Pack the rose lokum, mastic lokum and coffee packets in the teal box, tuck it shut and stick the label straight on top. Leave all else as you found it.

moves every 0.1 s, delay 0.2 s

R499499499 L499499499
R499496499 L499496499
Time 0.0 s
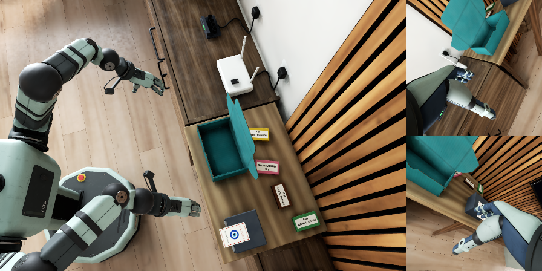C570 R485741278500600500600500494081t513490603i518589604m503590605r489590602e413669235 L452744381501600500400501508081t513510603i518411604m503410605r489410602e405656340

R499490499e501492500 L499489499e501491500
R498482499e501483500 L498481499e502482500
R498478499e501479500 L498478499e502479501
R499480499e502481501 L499481499e503481501
R499486499e502487501 L499486499e503487501
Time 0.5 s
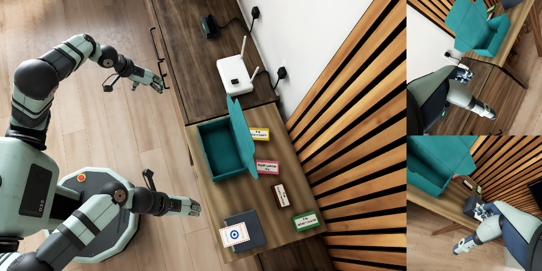C570 R485736278500600499600500494081t513490603i518589604m503590605r489590602e413665235 L452738380501600500400501508081t513510603i518411604m503410605r489410602e404652340

hold
hold
hold
hold
hold
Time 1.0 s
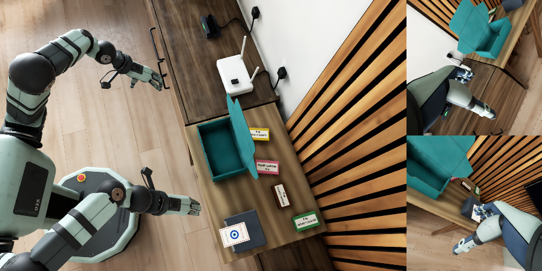C570 R485732278500600499600500494081t513490603i518589604m503590605r489590602e413659235 L452734380500600500400500508081t513510603i518411604m503410605r489410602e405646341

R499499498
R502499491500499500500
R505498478499497501500
R508497461499495503500e496497479 L499499499
R510496445499493504500e493496470
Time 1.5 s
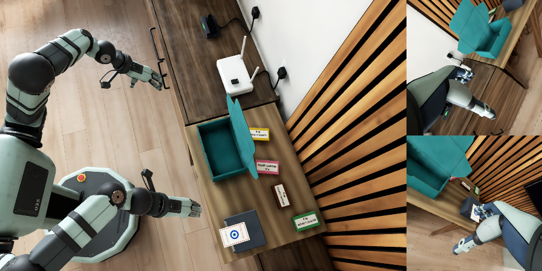C570 R486731276500600499600500495081t513490603i518589604m503590605r489590602e413659234 L452734381501600500400501508081t513510603i518411604m503410605r489410602e405646340

R509497430499490505500e490498461
R504500419499487505500e487500453 L499499499
R497505413500485504500e483503449
R488509412502484503500e479507448
R480515415504482502500e476512448
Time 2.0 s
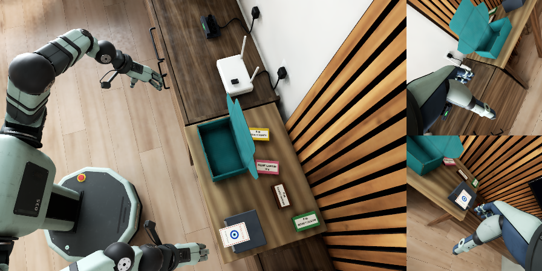C570 R490731241492600496599508512081t513490603i518589604m503590605r489590602e408657216 L452734380501600500400501508081t513510603i518411604m503410605r489410602e405646340

R473519423505481500500e475515452
R470522435505482498500e476517458
R469523449505484497500e478517465
R472521462505487497500e482516473
R478516474504490497500
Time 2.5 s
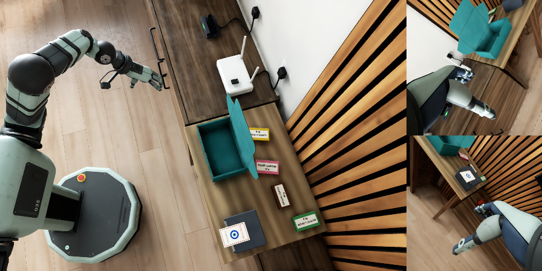C570 R478741201492600501590506544081t513490603i518589604m503590605r489590602e395663189 L452734380501600500400501508081t513510603i518411604m503410605r489410602e405646341

R486510485502494498500
R493504494501497499500
hold
hold
hold
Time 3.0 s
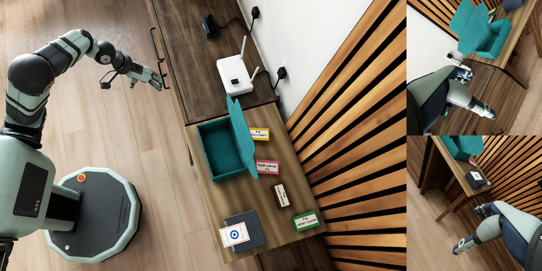C570 R470747191496600506583500556081t513490603i518589604m503590605r489590602e387669179 L452734380501600500400501508081t513510603i518411604m503410605r489410602e405646341

hold
hold
R498498502
hold
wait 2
B501500501
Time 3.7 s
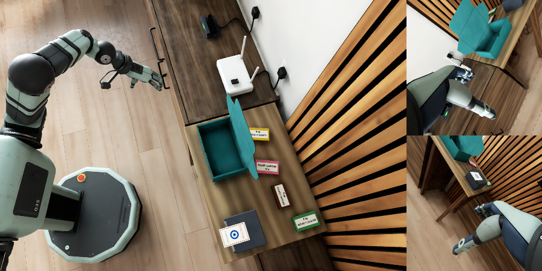C570 R469747191495600506583500556081t513490603i518589604m503590605r489590602e387669179 L452734380501600500400501508081t513510603i518411604m503410605r489410602e405646340

B504498508
B511494519
B518490531
B525487542
B531485552
R500499500 B537483561
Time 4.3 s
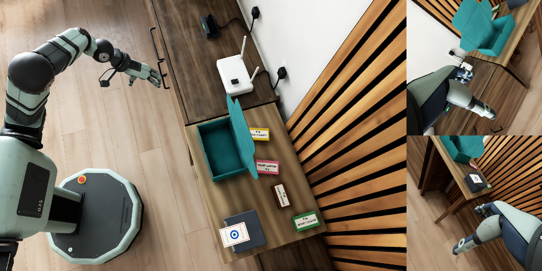C570 R478747195495600506580500560081t513490603i518589604m503590605r489590602e397669179 L450734383501600500400501503081t513510603i518411604m503410605r489410602e406646341

B541481568
B543480573
B545479577
B547479579
B547479578
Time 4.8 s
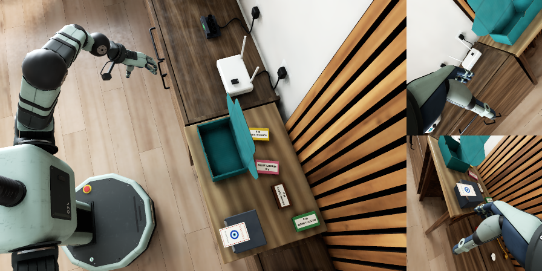C570 R517747219494600505564500577081t513490603i518589604m503590605r489590602e441669185 L446734395501600500402501479081t513510603i518411604m503410605r489410602e412646344

B545480576
B543480572
B539482565
R497498500500500499500 B534484558
B528486549
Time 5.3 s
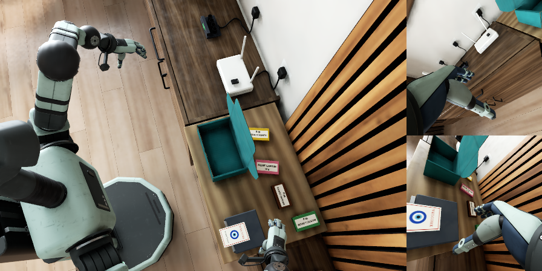C570 R554747259493600503539501592081t513490603i518589604m503590605r489590602e491669205 L437734409500600500412500453081t513510603i518411604m503410605r489410602e418646350

R497498500 B522488539
B516492527
B509496515
hold
hold
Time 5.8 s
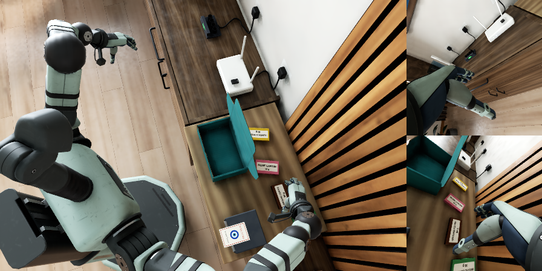C570 R570747288493600501523500597081t513490603i518589604m503590605r489590602e517669223 L429734415500600500421501438081t513510603i518411604m503410605r489410602e421646354

hold
hold
hold
hold
hold
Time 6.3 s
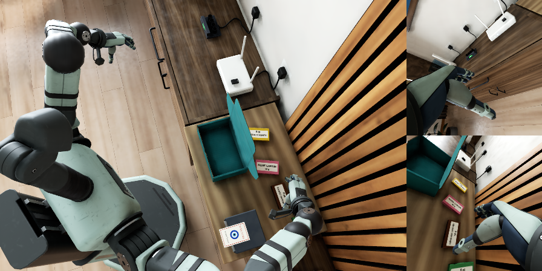C570 R570747289493600501523500597081t513490603i518589604m503590605r489590602e518669224 L428734415501600500422501438081t513510603i518411604m503410605r489410602e421646354

hold
hold
hold
L500500500
L502501500500501500500
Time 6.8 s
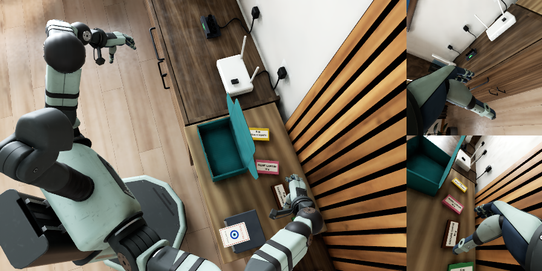C570 R570747289493600501523500597081t513490603i518589604m503590605r489590602e518669224 L428734415501600500422501438081t513510603i518411604m503410605r489410602e421646354

L507503500499503500500
L515505501499505501500
L522507501499508501500e505505505
L530510499498510501500e504505507
L537511497498511500500e506507508
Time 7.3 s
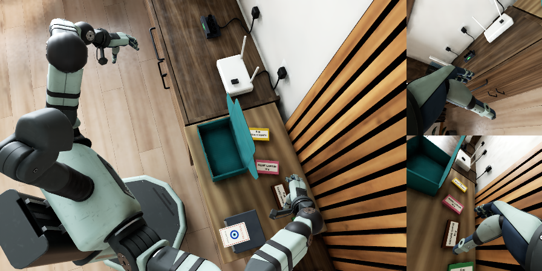C570 R570747289493600501523500597081t513490603i518589604m503590605r489590602e518669224 L432735415500600499419499441081t513510603i518411604m503410605r489410602e423647355

L544513495498513499500e509509509
L552514491497514498500e510511510
L559514487497515497500e511512510
L565512481497516496500e512513510
L570509473496517494500e512514510
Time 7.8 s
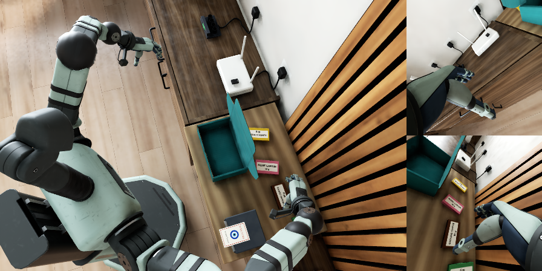C570 R570747289493600501523500597081t513490603i518589604m503590605r489590602e518669224 L454742413499600495408497460081t513510603i518411604m503410605r489410602e426651359

L572507465494516493500e512515511
L571504458492516492500e512516512
L568500452491515491500e511518513
L562497451487512491500e509521517
L550497458479507494500e505529528
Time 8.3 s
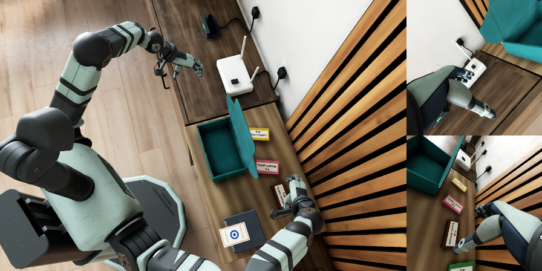C570 R571747289493600501523500597081t513490603i518589604m503590605r489590602e518669224 L492747396506599484401504490081t513510603i518411604m503410605r489410602e433658364

L538497472474502498500e501537536
L528494488472498500500e497542537
L521488501474495500500e495542534
L514485511477493500500e492538528
L508485519479492500500e491537524
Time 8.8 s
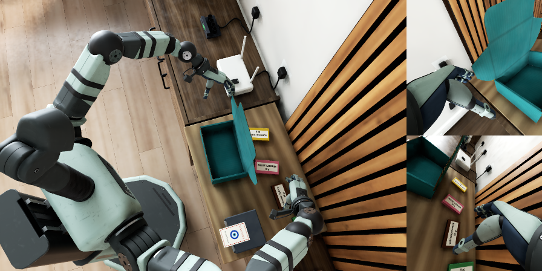C570 R571747289493600501523500597081t513490603i518589604m503590605r489590602e518669224 L518745376510584447401510497081t513510603i518411604m503410605r489410602e434674378

L503486526482492500500e490535520
L498489530484492501500
L494491529487492501500
L493493525490493501500
L493495520492494500500
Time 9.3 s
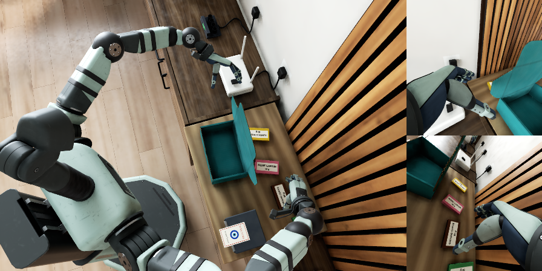C570 R570747289493600501523500597081t513490603i518589604m503590605r489590602e518669224 L523738386518560422402504481081t513510603i518411604m503410605r489410602e429691390

L494497514494496500500
L496498507
hold
hold
hold
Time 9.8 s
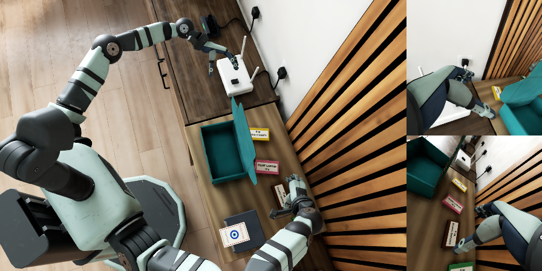C570 R570747289493600501523500597081t513490603i518589604m503590605r489590602e518669224 L521735396524550417404500472081t513510603i518411604m503410605r489410602e426698393

hold
hold
L497499498
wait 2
L498499499
hold
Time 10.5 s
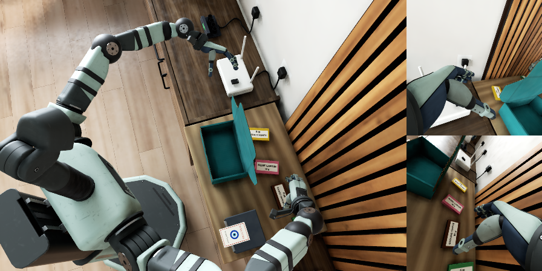C570 R570747289493600501523500597081t513490603i518589604m503590605r489590602e518669224 L521735396524550417404500472081t513510603i518411604m503410605r489410602e426697393

hold
L500499493
L503499486
L504498482
L503499483500499500500
L501499489
hold
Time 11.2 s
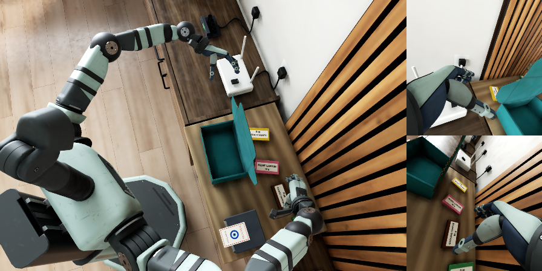C570 R570747289493600501523500597081t513490603i518589604m503590605r489590602e518669224 L522735391524550417404500472081t513510603i518411604m503410605r489410602e426694393

hold
hold
hold
R498505507501499501500t500502501i500498501m500497500r500497500
R498513515501499503500t500505501i500495501m500495500r500495500
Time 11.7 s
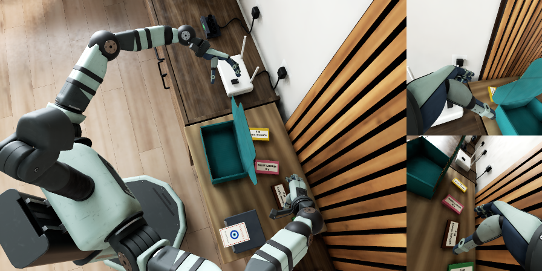C570 R570747289493600501523500597081t513490603i518589604m503590605r489590602e518669224 L523735389525550417404500471081t513510603i518411604m503410605r489410602e426692392

R498524527502498505500t500504501m500495500r500495500
R497532536503497506500t500505500i500495500m500495500r500495500
R496535539503497506500t500506501i500498501m500499500r500497500
R495533537503497505500t500515501i500493501m500497500
R494526524503498503500t500502500i500499500m500499500
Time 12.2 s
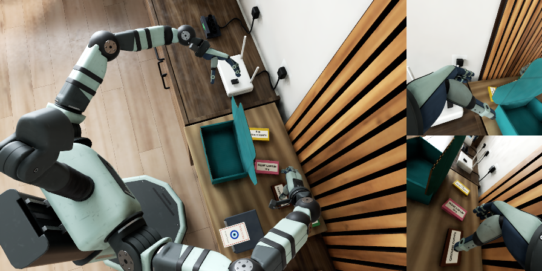C570 R570757300486599504520499598076t513495604i518583605m503584605r490584602e525676232 L522735389525550417404500471081t513510603i518411604m503410605r489410602e426692392

R494519510502499502500t500507501i500496500m500497500
R496509502t500493499i500503499m500499500
hold
R499499500m500501500
hold
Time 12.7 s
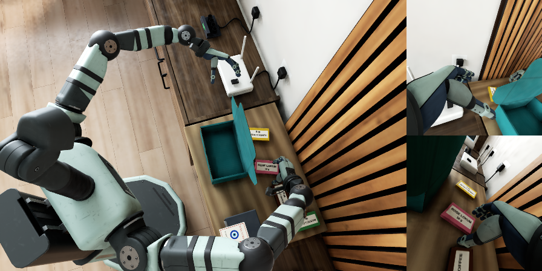C570 R568769311479598507517497599064t513503606i518579606m503581605r490582602e530686241 L522735389525550417404500471081t513510603i518411604m503410605r489410602e426692392

hold
R499501503500499499500 L499499499
R498503506500498499500
R498507512500497500500
R497511516500496500500
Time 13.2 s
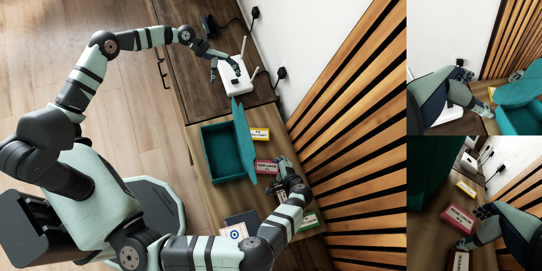C570 R568770312480598507516496599072t513497604i518581605m503582605r490582602e530686242 L523735389525550417404500471081t513510603i518411604m503410605r489410602e426692392

R496515517500496500500
R496516515500497500500
R496515508500498500500
R496512502
R497508500
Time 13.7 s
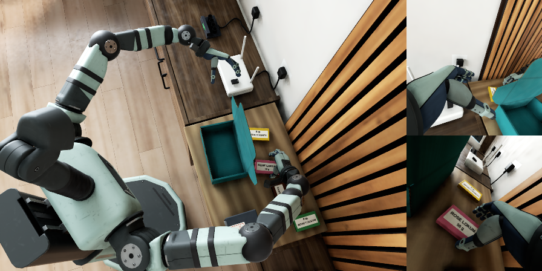C570 R566777320479598505510497599072t513497604i518581605m503582605r490582602e532692250 L523735389525550417404500471081t513510603i518411604m503410605r489410602e426692392

R498504499
R498504499
hold
hold
hold
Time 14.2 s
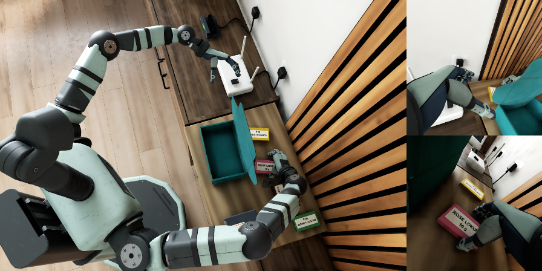C570 R566779320480598506509496600072t513497604i518581605m503581605r490582602e532695251 L522735389525550417404500471081t513510603i518411604m503410605r489410602e426692392

Rt500505500i500497500m500496500r500497500
Rt500508500i500493500m500492500r500493500
Rt500512501i500491500m500489501r500490500
Rt500514501i500490500m500487501r500489500
Rt500514500i500490500m500488500r500489500
Ri500489500m500488500r500490500
Rt499499500i500499500m500493500r500501500
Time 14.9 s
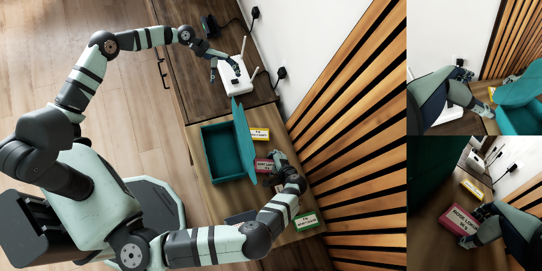C570 R566779321480598506509496600054t513504605i518570605m504572605r490570602e532695251 L522735389525550417404500471081t513510603i518411604m503410605r489410602e426692392

Rt500506500i500498500m500501500r500499500
Rt500515499i500496499m500500499
Rt500520498i500492498m500499499r500497500
Ri500492499m500497500
Rt500519498i500490499m500495500
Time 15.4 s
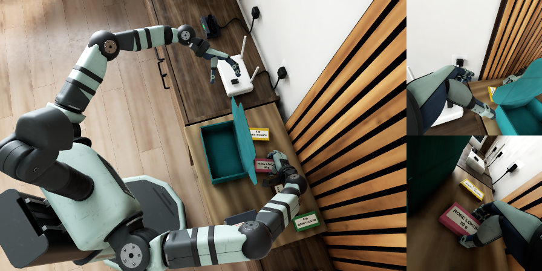C570 R566779321480598506509496600048t513506604i518567605m504568605r490568602e532695251 L522735389525550417404500471081t513510603i518411604m503410605r489410602e426692392

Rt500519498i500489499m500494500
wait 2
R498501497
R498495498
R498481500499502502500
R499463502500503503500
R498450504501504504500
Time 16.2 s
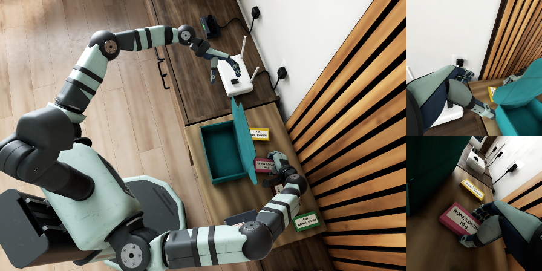C570 R566779320480598505509496600047t513507604i518566605m504567605r489568602e532694251 L523735389525550417404500471081t513510603i518411604m503410605r489410602e426692392

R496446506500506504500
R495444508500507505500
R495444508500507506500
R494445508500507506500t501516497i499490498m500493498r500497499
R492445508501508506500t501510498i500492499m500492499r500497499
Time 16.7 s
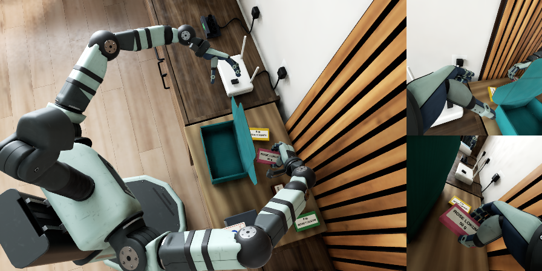C570 R565754323473596508518497598037t513514604i518562605m504565605r490566602e528681247 L522735389525550417404500471081t513510603i518411604m503410605r489410602e426692392

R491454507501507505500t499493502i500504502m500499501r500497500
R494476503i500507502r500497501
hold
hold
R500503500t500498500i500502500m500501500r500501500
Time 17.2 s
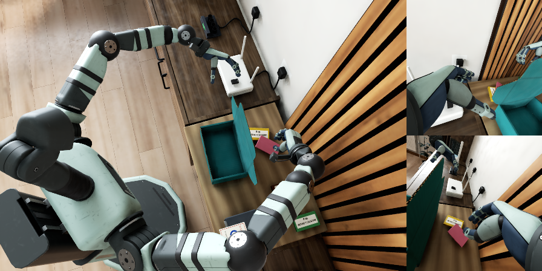C570 R561730327466593512530498595023t513522604i518557605m504559605r490562602e523671245 L522735389525550417404500471081t513510603i518411604m503410605r489410602e426692392

R500507501501501499500t500495500i500505500m500505500r500504500
R502515503502503498500t500492500i500508500m500508500r500508500
R504522505503505498500t500490500i500510500m500510500r500510500
R506528506504506497500t500489500i500511500m500510500r500511500
R507532507505506497500t500488500i500511500m500511500r500511499
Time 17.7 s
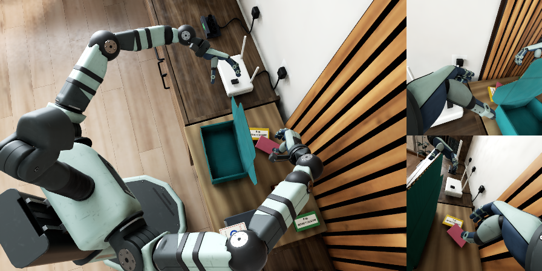C570 R562734328467593514532497595037t512515604i517564605m504564605r490565603e524672245 L522735389525550417404500471081t513510603i518411604m503410605r489410602e426692392

R506534507505506497500t500488500i500511500m500511500r500510499
R505534507505507496500
R505533506505507496500
R504532505505507496500
R502528505504506496500
